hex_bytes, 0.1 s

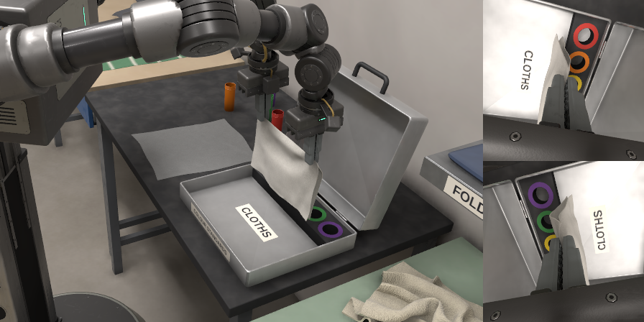R 183 625 979, 7 100 4, -87 8 -48, 2. L 86 624 1154, 7 100 4, 87 -9 49, 2. Base. Camera 863, 3 55 84, 100 -6 0

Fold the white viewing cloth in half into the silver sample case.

8027E38D282A8017FDFFF7FF81F8D17C9804803FFF800800800
